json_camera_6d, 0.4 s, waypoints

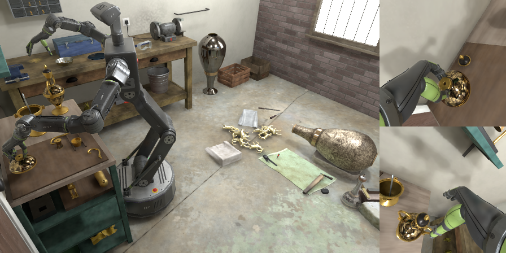R -930 -450 1630, -12 84 54, -93 9 -35, 96, tips 15 -12 123, 21 106 124, 4 106 125, -13 107 122, -28 104 102. L -842 145 1294, 0 82 58, 99 -7 10, 32, tips 15 -24 124, 24 -71 125, 7 -71 125, -10 -42 56, -22 -42 51. Base. Camera 1785, 0 -82 -58
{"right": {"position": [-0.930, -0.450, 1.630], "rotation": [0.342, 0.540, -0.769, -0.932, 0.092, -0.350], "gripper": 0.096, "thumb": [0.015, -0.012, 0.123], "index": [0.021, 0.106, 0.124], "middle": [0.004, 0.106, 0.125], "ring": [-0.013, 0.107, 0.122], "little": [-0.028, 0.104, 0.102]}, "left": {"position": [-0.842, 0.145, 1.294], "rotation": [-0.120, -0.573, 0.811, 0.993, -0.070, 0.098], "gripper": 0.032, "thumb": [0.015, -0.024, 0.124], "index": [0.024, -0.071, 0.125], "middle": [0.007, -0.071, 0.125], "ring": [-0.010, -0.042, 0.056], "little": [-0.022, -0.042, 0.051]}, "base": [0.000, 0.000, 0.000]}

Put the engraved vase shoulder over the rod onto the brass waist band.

{"right": {"position": [-0.931, -0.451, 1.631], "rotation": [0.342, 0.540, -0.769, -0.932, 0.092, -0.350], "gripper": 0.096, "thumb": [0.015, -0.012, 0.123], "index": [0.021, 0.106, 0.124], "middle": [0.004, 0.106, 0.125], "ring": [-0.013, 0.107, 0.122], "little": [-0.028, 0.104, 0.102]}, "left": {"position": [-0.867, 0.007, 1.354], "rotation": [-0.112, -0.572, 0.813, 0.994, -0.066, 0.090], "gripper": 0.017, "thumb": [0.016, -0.045, 0.118], "index": [0.023, -0.060, 0.122], "middle": [0.006, -0.059, 0.121], "ring": [-0.010, -0.042, 0.057], "little": [-0.021, -0.041, 0.052]}, "base": [0.000, 0.000, 0.000]}
